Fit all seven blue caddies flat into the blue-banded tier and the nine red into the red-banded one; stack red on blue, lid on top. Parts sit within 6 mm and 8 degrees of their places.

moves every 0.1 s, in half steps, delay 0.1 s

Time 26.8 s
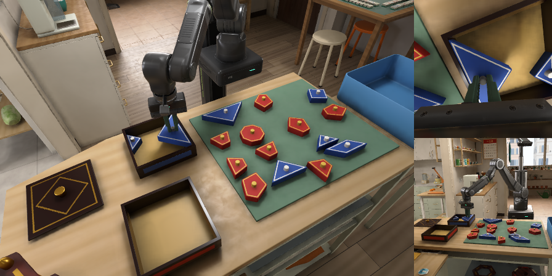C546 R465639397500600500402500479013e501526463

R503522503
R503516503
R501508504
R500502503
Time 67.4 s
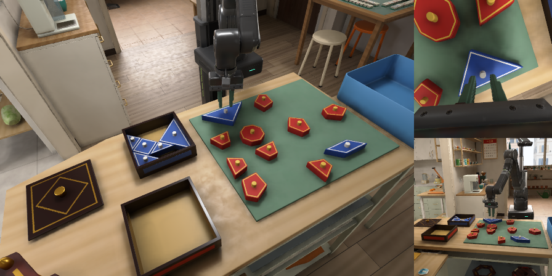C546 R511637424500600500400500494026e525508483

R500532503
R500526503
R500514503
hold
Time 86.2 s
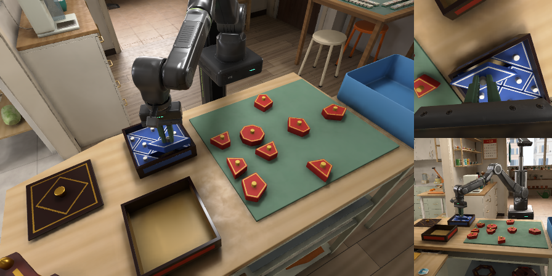C546 R465631378500600500400500492012e502536455

R501508501
R501508501
R500508503
R500508503
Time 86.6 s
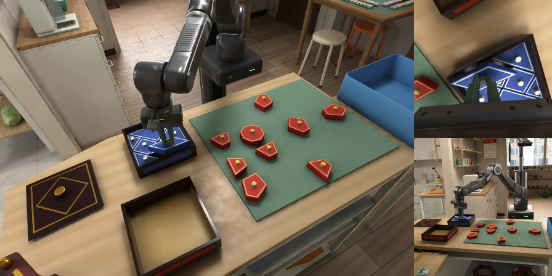C546 R465634378500600500400500492012e501537454

R500508503
R501508501
R501506501
R501506501
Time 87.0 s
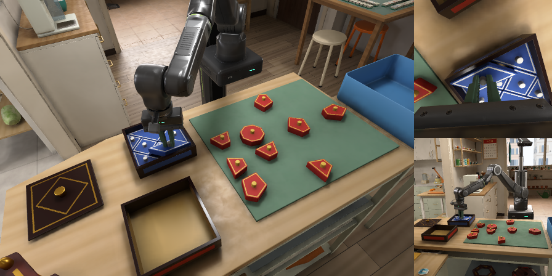C546 R465636378500600500400500492012e501538454

R500508503
R501508504
R501508504
R501508501
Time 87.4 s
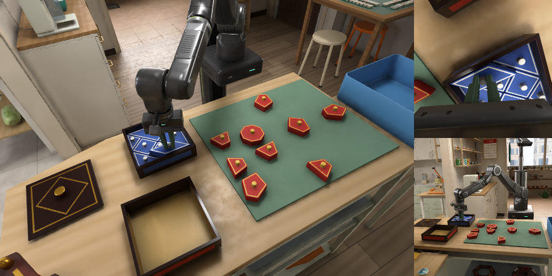C546 R465638378500600500400500492012e501539453

R501508501
R501506501
R501508504
R500508503
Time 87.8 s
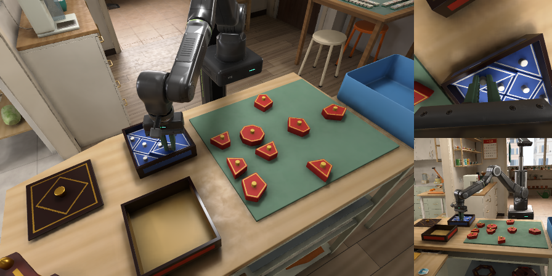C546 R465640378500600500400500492012e501540453

R500508503
R501508501
R503508503
R501506501
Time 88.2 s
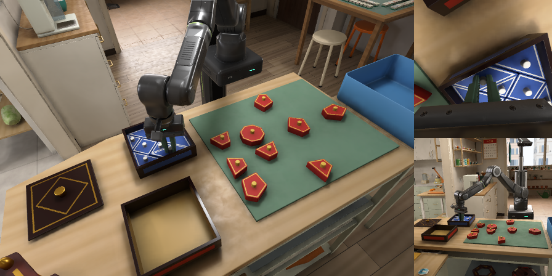C546 R465643378500600500400500492012e501541452

R500504503
hold
hold
R501500501500500500513
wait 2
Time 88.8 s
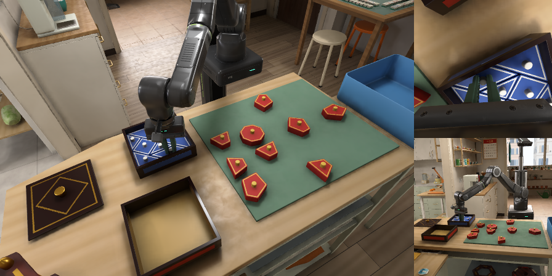C546 R465644378500600500400500492012e501541451

hold
hold
hold
R500492503
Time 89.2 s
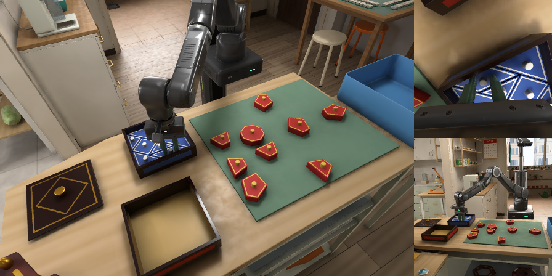C546 R465644378500600500400500492025e501541451

R500482503
R500466503
R501450504
R506450503500502500500
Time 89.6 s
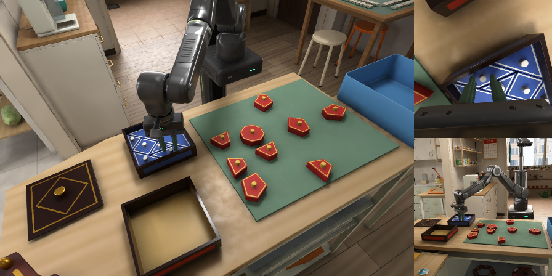C546 R465637378500600500400500492025e501538453

R513464499500508500500
R528482495500520500500
R548494492500534500500
R562498489500544500500
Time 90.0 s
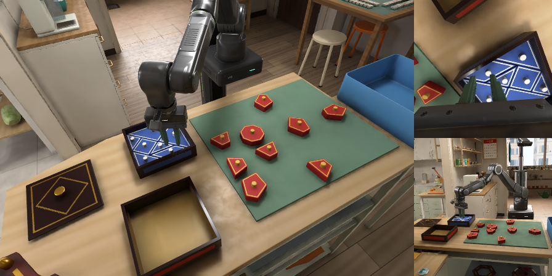C546 R471633376500600500400500508025e505536454

R571498487500550500500
R574498487500552500500
R575496488500554500500
R574496487499554499500
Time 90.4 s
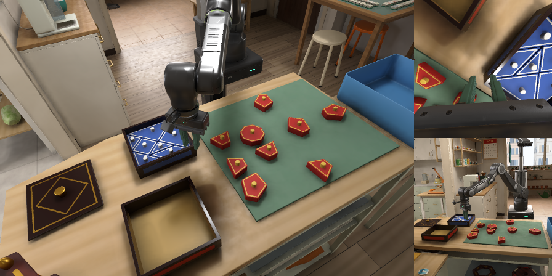C546 R487633373499600500411499545025e513535453

R574498487499552499500
R574498487500552500500
R574498487500554500500
R567498488500548500500
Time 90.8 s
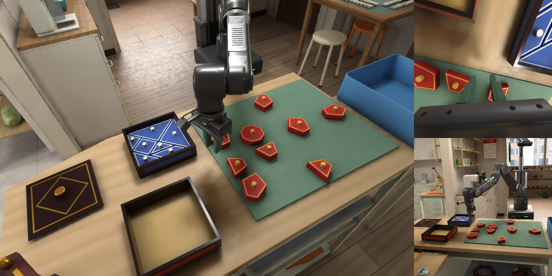C546 R503633369500600500436500577025e521536452

R555498491500540500500
R540498495499530499500
R524498499499518499500
R511498500500508500500
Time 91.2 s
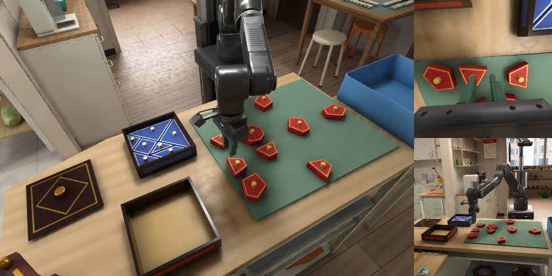C546 R512633368500600500455500589025e525537452

hold
hold
hold
B500499500
B500493500
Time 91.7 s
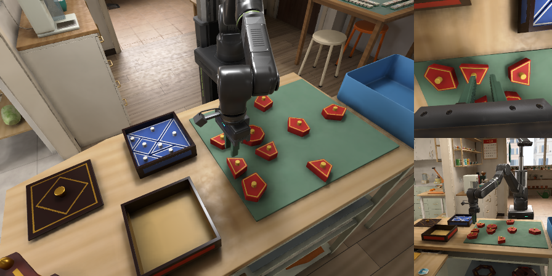C546 R513633367500600501457499590025e526537451

R501498501 B501481500
B501468500
B501456500
B502447501
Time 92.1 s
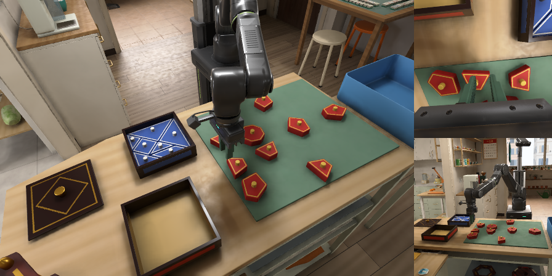C546 R504633363500600500457499590025e515537445

B502442501
B502439500
B502439500
B502443501
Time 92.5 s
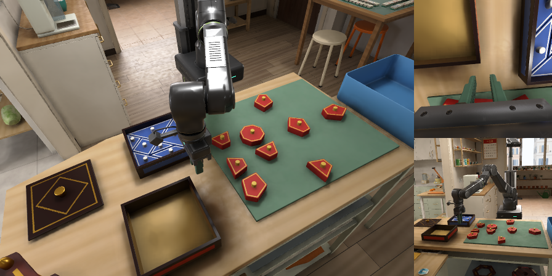C546 R481633350500600500456500590025e492537432

B501449501
B501458500
B501469500
B501481500
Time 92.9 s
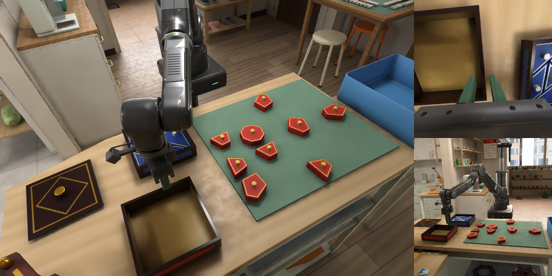C546 R465633340500600501456500590025e478537424

hold
hold
hold
hold
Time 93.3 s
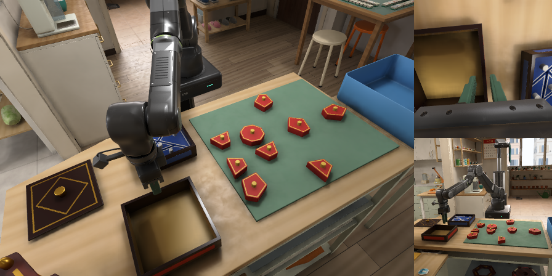C546 R461632338500600500456500590025e474537422

hold
hold
hold
R500506503
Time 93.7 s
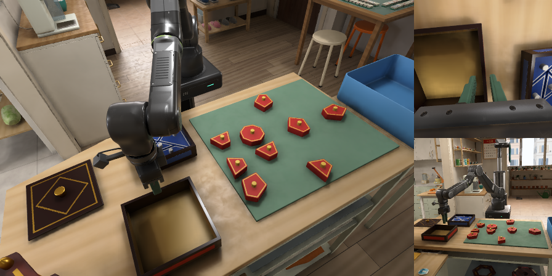C546 R461633338500600501456499590025e474537422

R500518503
R500538503
R499552504
R499554504
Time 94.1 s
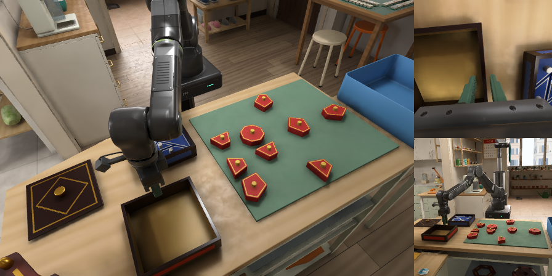C546 R461639338500600501456499590025e474541420

R500546503
R500530503
R500516503
R500504503497502500500
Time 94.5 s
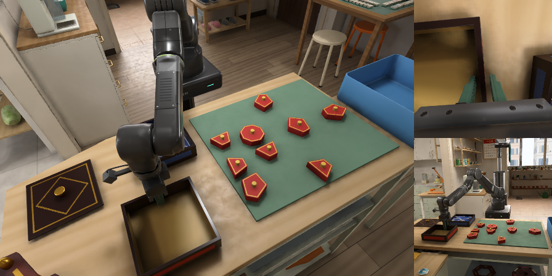C546 R460648338500600501456499590025e474544417

hold
R500496503500500500500
hold
R501498501
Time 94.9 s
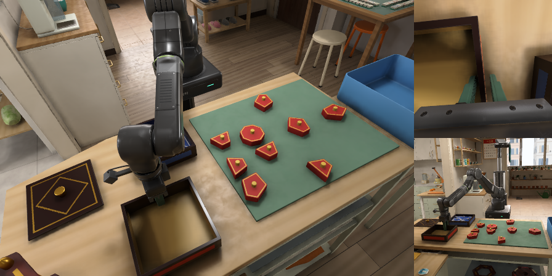C546 R460649338500600500457500590025e474544418

R501498501500500500474
hold
hold
hold
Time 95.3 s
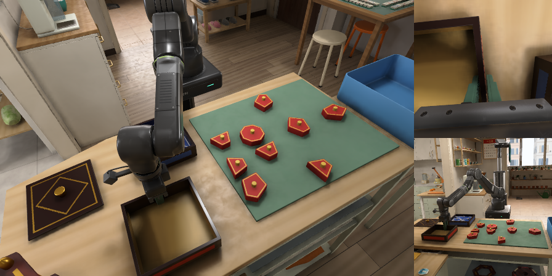C546 R460649338500600500457500590008e474544417

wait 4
R501488504
R501476504
R501452501
R500432500
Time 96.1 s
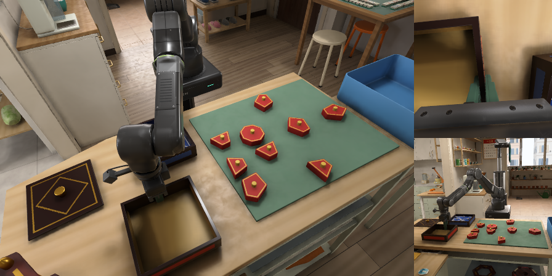C546 R460646338499600502457498590008e474542419

R498424510
R494432525
R488452551
R481470575497500500500
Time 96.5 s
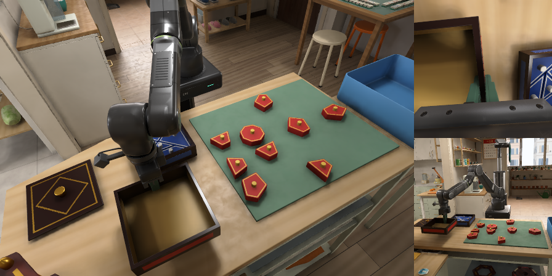C546 R459632342499600501457499590008e473532426

R478484589
R476492596497498500500
R476496599
R476496599
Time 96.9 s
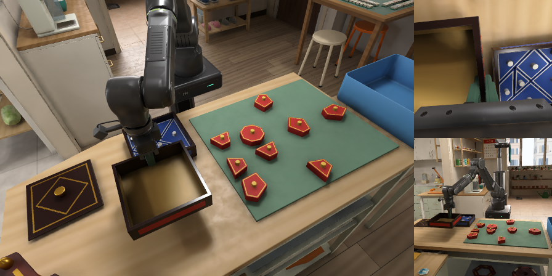C546 R454630362499600500456499590008e470519439

R478496597500500500500
R476496596
R476496596499498501500
R476494599
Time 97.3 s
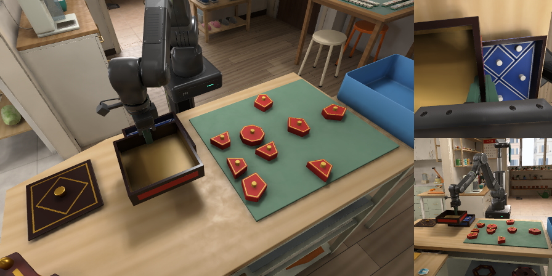C546 R448630383498600501455498590008e468509451

R476494599
R478496594
R481502580
R484506563
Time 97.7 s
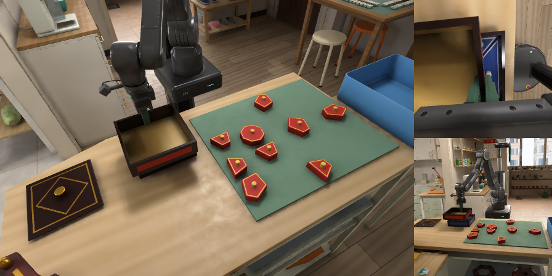C546 R443630404497600501455498589008e466503463

R491508542
R495506524
R498500510
R501498504
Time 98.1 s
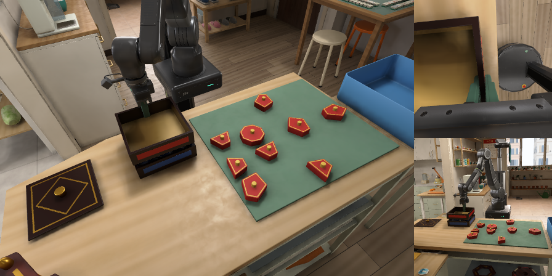C546 R441632412497600501455498589008e465502465

hold
hold
hold
R501496501496498499500
hold
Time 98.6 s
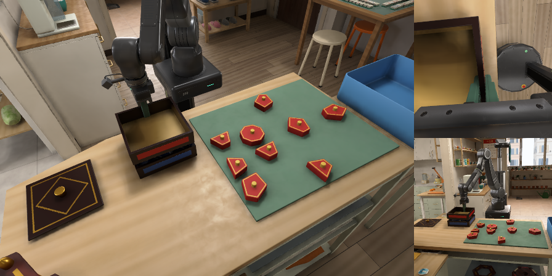C546 R441632412497600501455498589008e465502465

R500500500
R501504499
R501506499
R503504500496500499500
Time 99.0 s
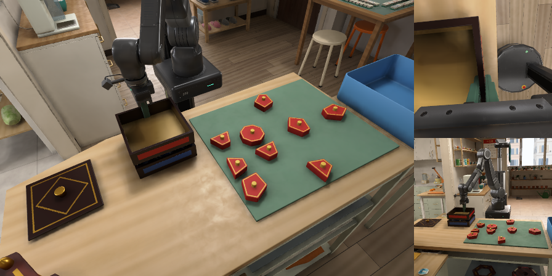C546 R441633411497600501454498589008e465503464

R501504501
R504502501
R506500500
R506498500
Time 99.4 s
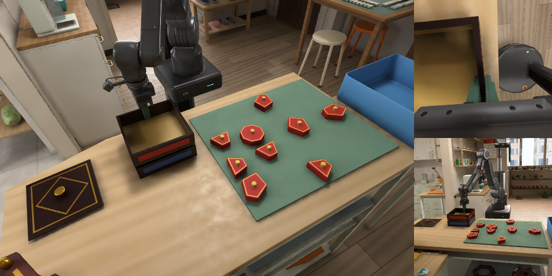C546 R441635411498600500454499589008e465503463

R504502501497500497500
R501506501496500496500
R500506500496500496500
R500502503496500496500
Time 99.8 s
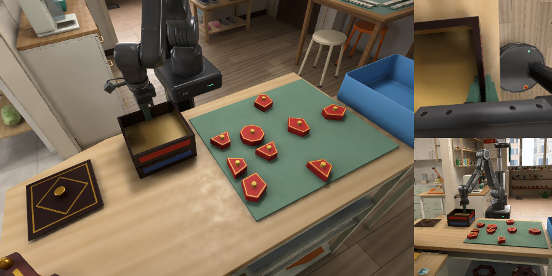C546 R441637411499600500454500589008e465504462

hold
hold
hold
R501500501500500500518
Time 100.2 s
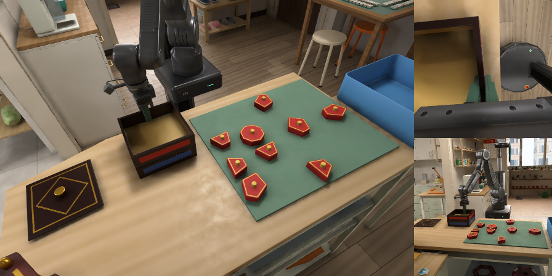C546 R441637411500600499454501589008e464504462

hold
hold
hold
hold
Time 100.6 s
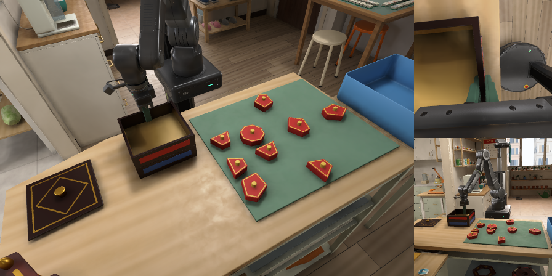C546 R441637411500600500454500589026e464504461

R501498501
R501494501
R501486501
R501472501
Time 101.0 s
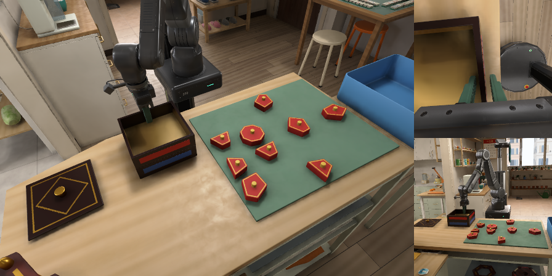C546 R441636411500600499454501589026e464503463

R501454501
R500444503
R500444503
R506454503500498500500
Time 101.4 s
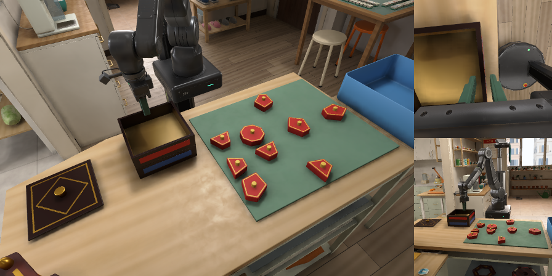C546 R441625411500600499454501589026e465500471

R516470504500496500500
R535486510500492500500
R559496518500486500500
R575498522500482500500
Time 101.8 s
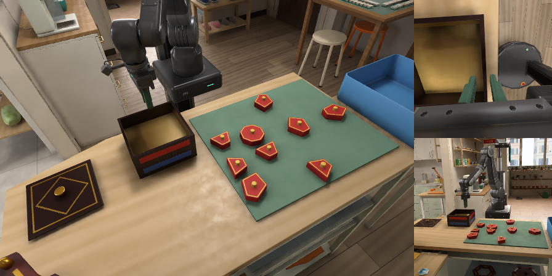C546 R449621413500600499449501586026e469498477

R585498526501480501500
R590498527500478500500
R590500527501478499500
R589500525501478499500
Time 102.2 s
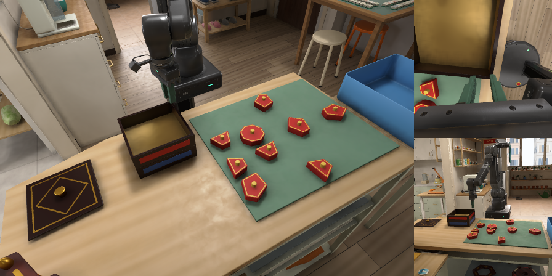C546 R468621419500600500435500576026e475496483

R589500525499478499500
R589500525499478499500
R589498525501478499500
R589498525501478499500
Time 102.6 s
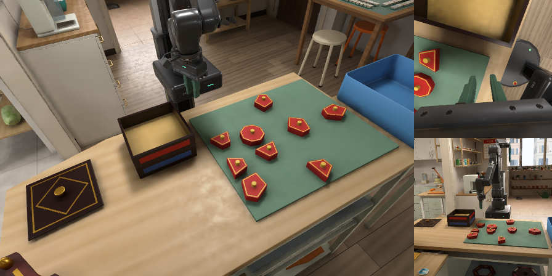C546 R488621424500600500423500564026e479495488

R590500527501478499500
R590500527501478499500
R590500524500478500500
R589500525499480499500
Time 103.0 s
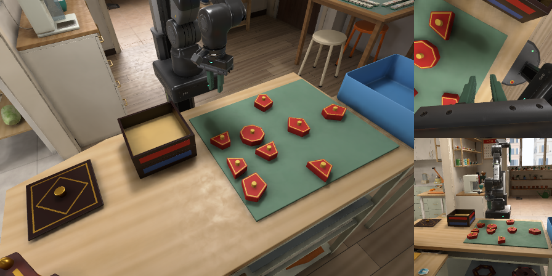C546 R508621430499600500414499551026e485495490

R589500525500480497500
R589502522501478499500
R589510522501478499500
R590526524501478499500
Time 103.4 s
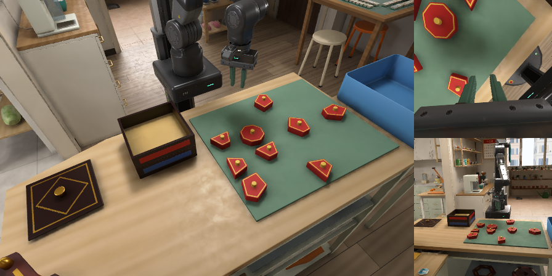C546 R527622435499600500407499536026e492497489

R589544525501478499500
R580552522499480499500
R566550519499484499500
R547538513501488499500
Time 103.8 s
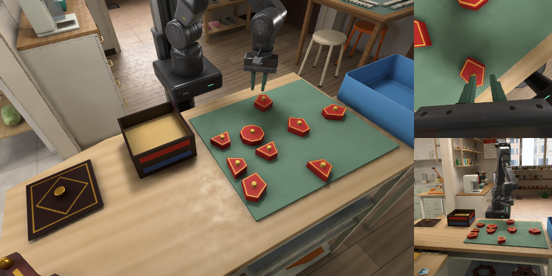C546 R545632440499600499402499522026e507502485

R527522507501492499500
R513510504
hold
hold
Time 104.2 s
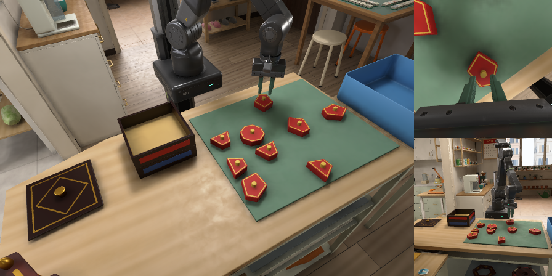C546 R549636441500600500402500518026e512504484

hold
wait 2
R496500499
hold
hold
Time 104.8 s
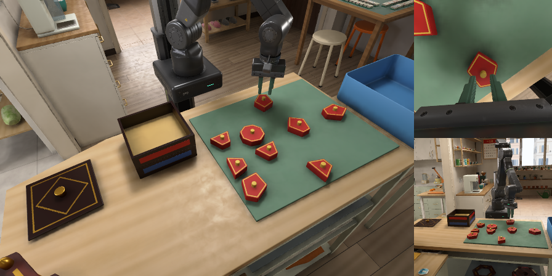C546 R549636441500600500402500518026e511504484

hold
R497506500
R497514500
R499526501
R499532501
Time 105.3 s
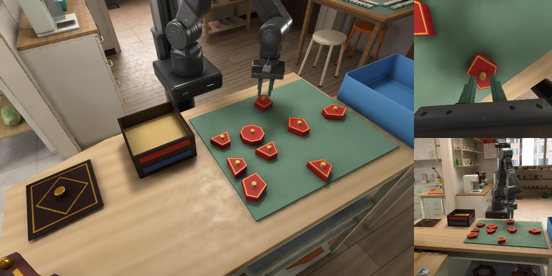C546 R549639441500600500402500518026e514505482

R497526503
R497514503
R499504501
hold
